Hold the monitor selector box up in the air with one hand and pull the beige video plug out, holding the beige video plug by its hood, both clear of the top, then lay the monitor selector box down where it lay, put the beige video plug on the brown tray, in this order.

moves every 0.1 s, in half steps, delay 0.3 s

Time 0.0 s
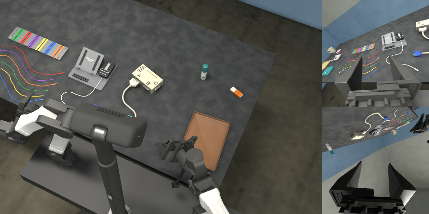C560 R510859419454526585417453470075 L384861468516527595586543473075

hold
R498496506500500502500 L504500504498504504500
R497490514498502506500 L509502512494512510500
R493482524496504510500 L515500521491524520500
R492472534497506516500 L521498529489534531500
R486464545497506520500 L530498535488544539500
R487462555495506522500 L538500536486550543500
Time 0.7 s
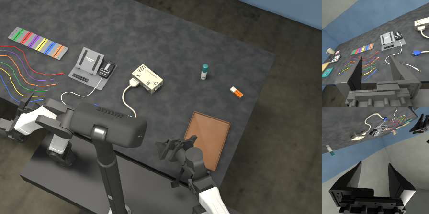C560 R509860420455527585417451472075 L385862469520529594583546468075

R487462561495506522500 L544502536488556547500
R489466565493508522500 L546502534492558548500
R489472565493508522500 L550506534494560548500
R489478567493508522500 L552508532496560548500
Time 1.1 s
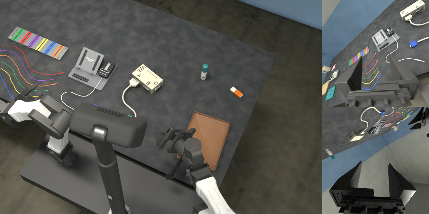C560 R507855428455527585423440478075 L392861476536543583556561444075

R489482567495506522500 L553512530500560548500
R491486564495506522500 L553514528504560546500
R493488564495508522500 L555516527506562546500
R495490564495508522500 L557520529506562546500
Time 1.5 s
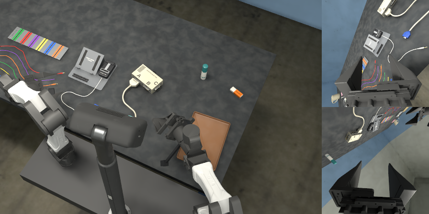C560 R505852440456526586431429487075 L401862483549559564509570429075

R497492564495506522500 L558522531510562546500
R499498564495506522500 L558524531512562543500
R499502566495506522500 L562524533514562543500
R499504564493506522500 L564526533516562541500
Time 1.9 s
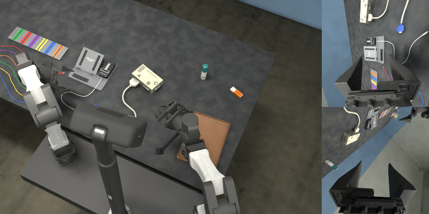C560 R504852451457525587441420494075 L412865490551572548460569440075

R499506562493506520500 L570528531518564541500
R501512562495508520500 L572532531520564541500
R503516564495508520500 L580534530522564539500
R505520564495506520500 L584534532524564537500
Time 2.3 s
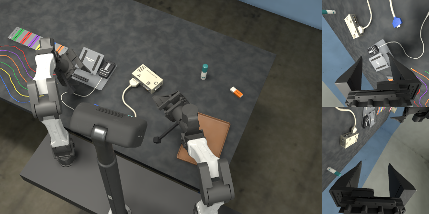C560 R503853463458524587452412501075 L424870497546581537423557471075

R507522562495506520500 L593536530526564537500
R507524560495506520500 L599540525528564537500
R509526556495506520500 L603542519528562533500
R508526552495506518500 L601540515527558529500
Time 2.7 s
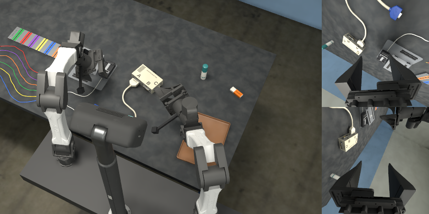C560 R503857474459523588464407508075 L440876503539586532408537514075

R510524542497504516500 L590534508525548523500
R508520534499502514500 L578526504521538519500
R507516526498502510500 L562520503517528515500
R505512520498502506500 L546514502512520509500
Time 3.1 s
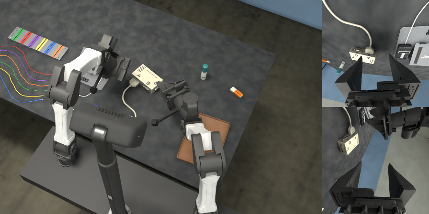C560 R505863483460523589476404513075 L459884506534588533416513553075

R503504514500502504500 L530510503506514506500
R502500510
hold
hold
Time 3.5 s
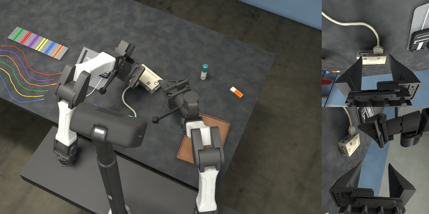C560 R505866487460522589481403516075 L470887505532588536426500567075

R502504508500500500500 L507520516502502500489
R501508512496502500500 L513538529
R499512518 L520558543504504500500
R499514524496502498500 L522566549506504500500
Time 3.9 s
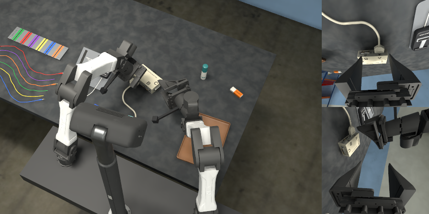C560 R505866487460522589481403516075 L471888505533587536427499568075

R499518530494502498500 L520562545
R499520532 L516552535504500500500
R497522532494504498500 L511540528
R495520528 L507530520502500500500
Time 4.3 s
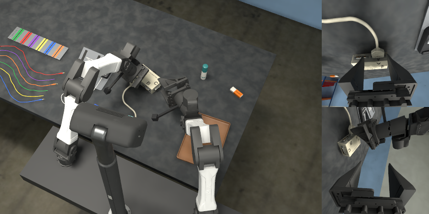C560 R505868490460524589481403517075 L474899512534587537429498570064

R497516520494502500500 L505518512
R494510510496500500500 L502510508
hold
R496508502 L500504508502500500460
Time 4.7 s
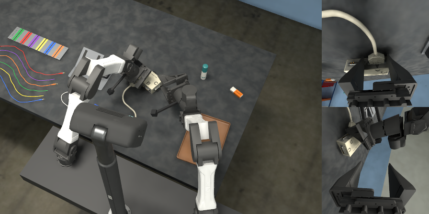C560 R505870495462526589480404520075 L476905516534586538429497570064

L500504506502500500460
L500506506500500500460
L500506504500500500490
R496510504 L504502506502502498490
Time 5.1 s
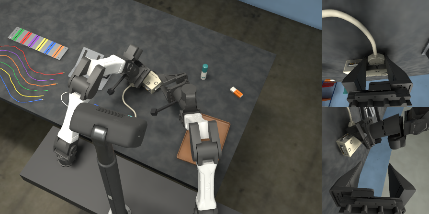C560 R504870496462527589480404520075 L476905516534586538428497570041

R495514512496500500500 L509482514506502492490
R493516520494500500500 L517456519511502485500
R491516522494502500500 L523428525517502479500
R493514520 L529398531521504473500
R493514516 L531378531517504471500
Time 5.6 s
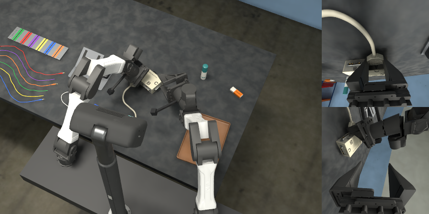C560 R504870497462527589480404521075 L476905517534586538428497570039

R493514514496500500500 L529366531511504469500
L525362531505504468500
L526362535504502466500
L523368531504502466500
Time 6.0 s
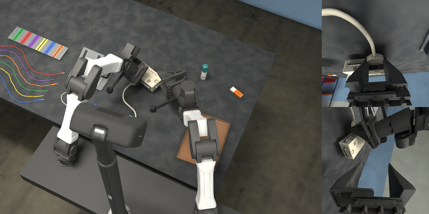C560 R504872500463528588480405522075 L477899516539584539429501570039

L523380527504504466500
L523396523507504470500
L523408523509504474500
L523418523
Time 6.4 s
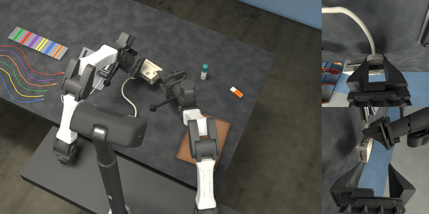C560 R503872501463529588480405523075 L476887516547583531430514570039

L525424525513502479500
L525432523
hold
hold
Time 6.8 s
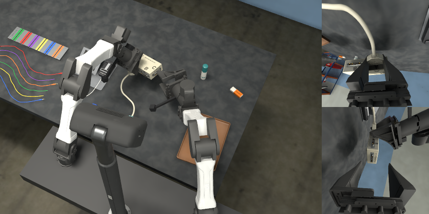C560 R503872501463529588480405523075 L476881516553581526432522569039

hold
R489514517496500500500
R480520533
R467528556496500500500
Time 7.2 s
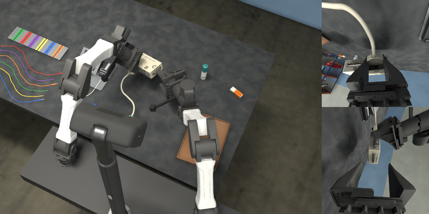C560 R503872501463529588480405523075 L476880517553581526431523569039

R461536568
R459536570
R465534562
R472528547
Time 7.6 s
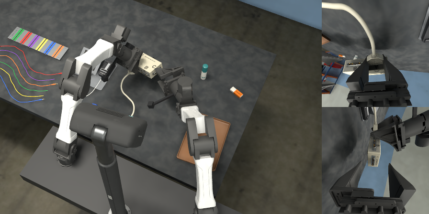C560 R500874507463529588480405523075 L476881517553581526431523569039

R482524533496500500460
R489520517496500500460
R492516506496500500460
R494514502496502500460
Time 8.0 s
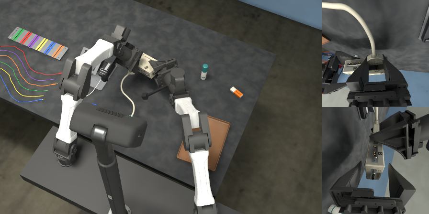C560 R494878519463529588480405523075 L476881517553581526431523569039

R494510500498500500490
R494512500498500498490
R504506506500502498490 L519446515513504485500
R554476538512512497500 L495480486498510496500
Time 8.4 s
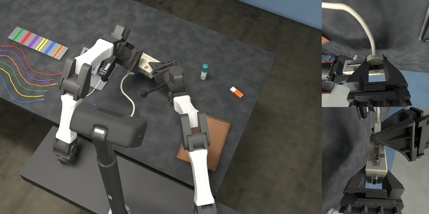C560 R494879521463530588481405525039 L476880517553581526431523569039

R603442567522524499500 L472516455484512507500
R627416570521544513500 L467534441486500503500
R647392565519566523500 L471544431488484497500
R647374553533576510500 L464542424471476515500
R642350549553574485500 L454532422446478541500
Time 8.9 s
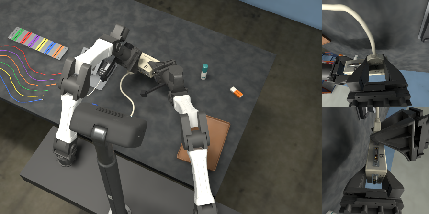C560 R494879523462529588481405523038 L474881517553581525433523570039

R637332562567548471500 L447512430436502551500
R636336580565524469500 L445504436440528545500
R636362586542514490500 L447516438463534520500
R630390584523514513500 L445536433488526497500
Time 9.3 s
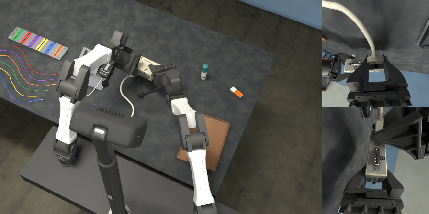C560 R495882521472531591484405527038 L474884513550582529425524562039

R621402564513536527500 L444554423496502490500
R620390550517564531500 L451554430494476496500
R626370542537578514500 L451542430473470523500
R628338544560574489500 L447524434452476544500
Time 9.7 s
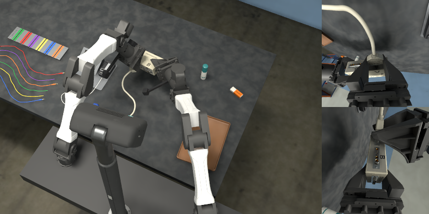C560 R498878526464529589478405522038 L476880517553582521435524572039

R629324562571550473500 L443504441442502553500
R630334578567524471500 L443500443446528545500
R630360586544512492500 L447518442467532520500
R628394582519514517500 L447538436488526499500
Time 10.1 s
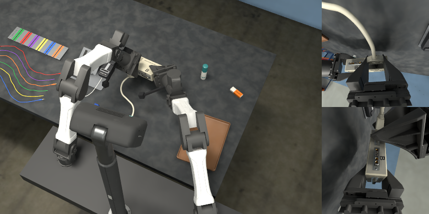C560 R496882522473532591483406528038 L475884513550582527425525562039

R623406564510538536500 L451552432497502488500
R614390545516562537500 L461548446500474492500
R565378515535556514500 L481516469492466510500
R510358498553532483500 L483482487479476529500
